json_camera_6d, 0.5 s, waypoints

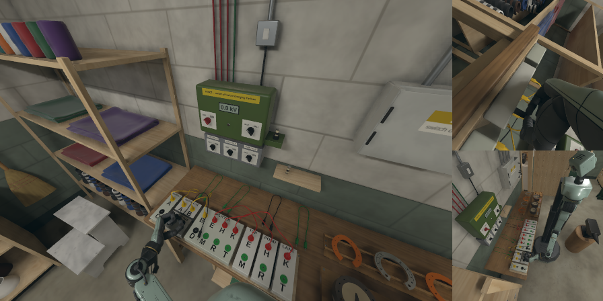R -226 349 774, 77 -24 59, -62 -49 61, 0, tips 22 44 129, 25 66 131, 8 53 86, -13 49 76. Base. Head -62 38. Camera 838, 0 -79 -62
{"arm": {"position": [-0.226, 0.349, 0.774], "rotation": [-0.141, 0.839, 0.526, -0.622, -0.488, 0.612], "gripper": 0.000, "thumb": [0.022, 0.044, 0.129], "index": [0.025, 0.066, 0.131], "middle": [0.008, 0.053, 0.086], "ring": [-0.013, 0.049, 0.076]}, "base": [0.000, 0.000, 0.000], "head": [-1.083, 0.664]}

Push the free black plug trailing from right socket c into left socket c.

{"arm": {"position": [-0.230, 0.345, 0.767], "rotation": [-0.137, 0.841, 0.523, -0.621, -0.484, 0.616], "gripper": 0.012, "thumb": [0.022, 0.034, 0.129], "index": [0.023, 0.078, 0.131], "middle": [0.008, 0.053, 0.088], "ring": [-0.013, 0.048, 0.079]}, "base": [0.000, 0.000, -0.001], "head": [-1.082, 0.664]}
